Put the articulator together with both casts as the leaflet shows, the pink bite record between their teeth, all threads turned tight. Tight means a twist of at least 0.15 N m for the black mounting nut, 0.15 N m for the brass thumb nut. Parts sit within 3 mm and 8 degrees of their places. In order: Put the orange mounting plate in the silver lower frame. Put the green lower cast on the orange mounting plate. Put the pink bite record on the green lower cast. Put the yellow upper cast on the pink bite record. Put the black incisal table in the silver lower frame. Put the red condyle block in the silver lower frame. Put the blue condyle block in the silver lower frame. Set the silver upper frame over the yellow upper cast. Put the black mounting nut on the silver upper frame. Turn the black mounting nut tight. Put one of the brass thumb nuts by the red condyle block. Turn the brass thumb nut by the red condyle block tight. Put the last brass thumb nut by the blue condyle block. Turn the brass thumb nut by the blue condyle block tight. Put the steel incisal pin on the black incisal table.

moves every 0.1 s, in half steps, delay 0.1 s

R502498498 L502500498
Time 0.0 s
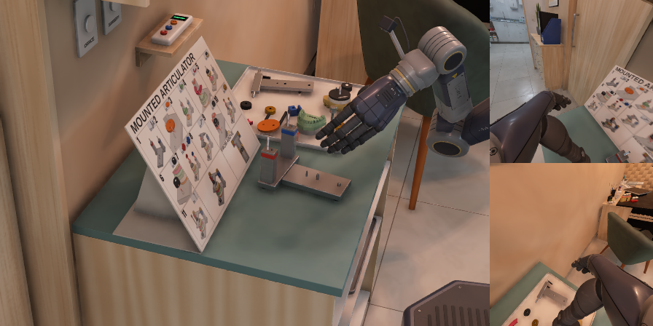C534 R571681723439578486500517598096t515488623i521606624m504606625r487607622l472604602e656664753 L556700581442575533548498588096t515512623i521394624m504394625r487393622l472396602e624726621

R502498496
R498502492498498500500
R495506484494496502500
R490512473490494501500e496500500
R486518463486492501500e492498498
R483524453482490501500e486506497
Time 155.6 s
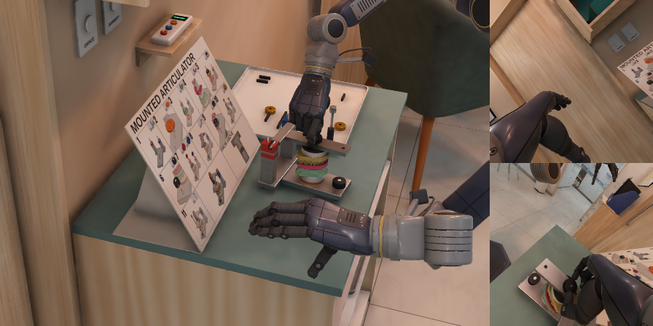C534 R551734620501600500458501409014t517526607i517566608m506545563r490543556l478542551e605649698 L529694481435574516572567482096t515512623i521394624m504394625r487393622l472396602e597719523

R504500498500512502500
hold
hold
R504500500500498500500t500505498i501494498
R504500500500496500500t500501499i500498499
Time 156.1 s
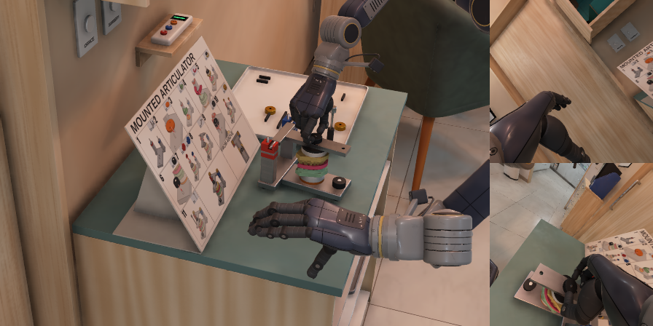C534 R551734620500600500449500414014t517527607i517566608m506545563r490543556l478542551e605647697 L529694481435574516572567482096t515512623i521394624m504394625r487393622l472396602e597719523

R502500500500492500500t500499500i500501500
R502500500500482500500t500497500i500502500
R502500500500456500500t499496500i499503500e498558504
R502500498500428500500t499495500i499505500m500500501
R502498496500410500500i499505500m500499505r500499502l500500503e463566480
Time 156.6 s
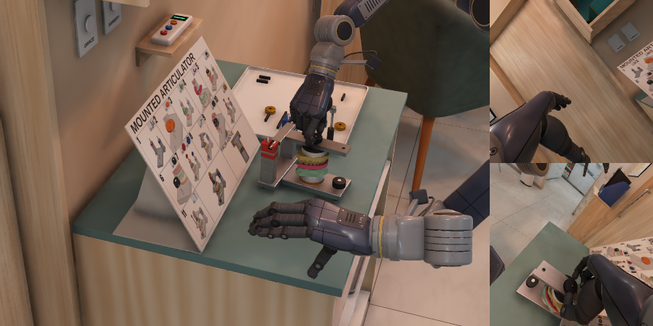C534 R551734620500600500472501404019t517523607i517569608m506545563r490543556l478542551e604659698 L529694481435574516572567482096t515512623i521394624m504394625r487393622l472396602e597719523

R502498498500402500500i500503500m500499506r500498506l501498505e440546460
R502498498500396500500m500500506r500498504l500499503e425524445
R502500498500394500500m500500506r500498506l501498505
R502500498500394500500m500499505r500499505e422504427
R502498498502396500500m500499504l501499504e423490419
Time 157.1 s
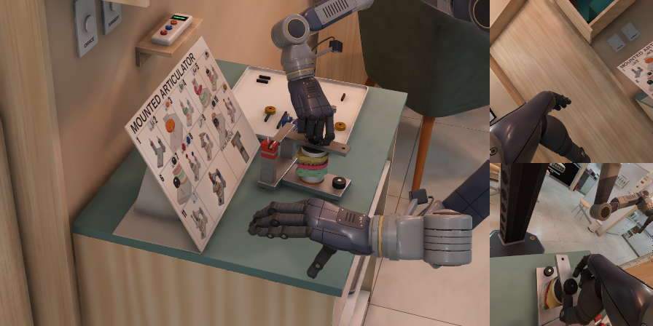C534 R551734619500600499561499421023t516521607i517573608m506544571r490540562l478540556e587666684 L529694481435574516572567482096t515512623i521394624m504394625r487393622l472396602e597719523

R502498498502396502500l500500502
R502498500502394502500r500500501l500500501e445488422
R504498500502394500500r500500501e454480427
R502500502502396500500
R502500502502396502500e470478440
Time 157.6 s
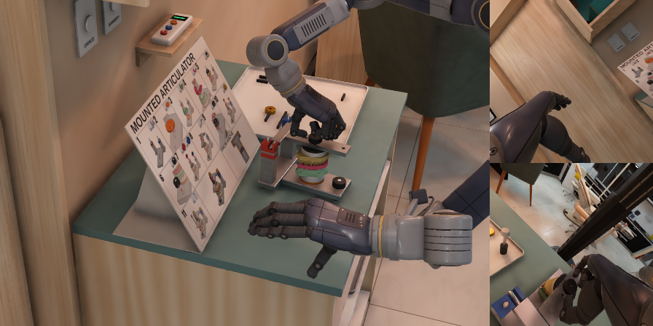C534 R551734619500600499600500507023t516521607i517573608m506543574r490540566l479539559e573662665 L529694481435574516572567482096t515512623i521394624m504394625r487393622l472396602e597719522

R502498502502396502500
R502498500502422502500
R502500500502466500500
hold
R502500502500500500500
